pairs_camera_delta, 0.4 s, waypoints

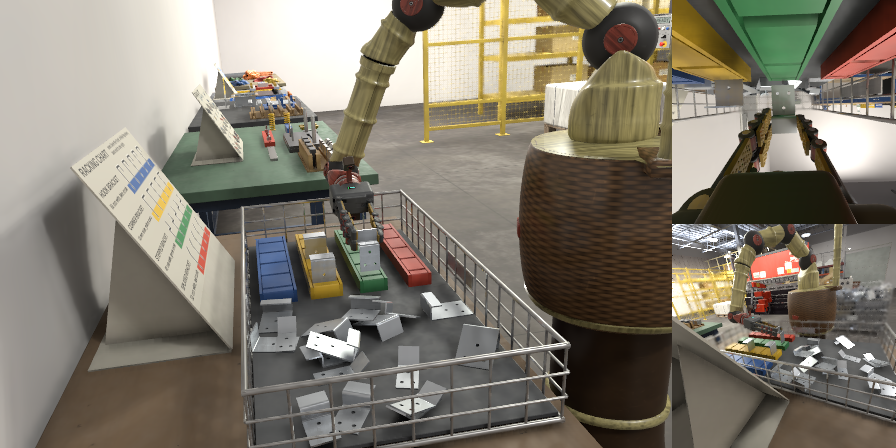R 60 22 1142, 17 53 -83, 99 -10 14, 39. Base. Camera 500, -6 -95 -31

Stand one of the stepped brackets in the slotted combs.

position x=+2 y=+5 z=+4 rotation rx=+0.0 ry=+0.0 rz=+0.1 grip=-38 | base forward=+0 left=+0 turn_left=+0.0
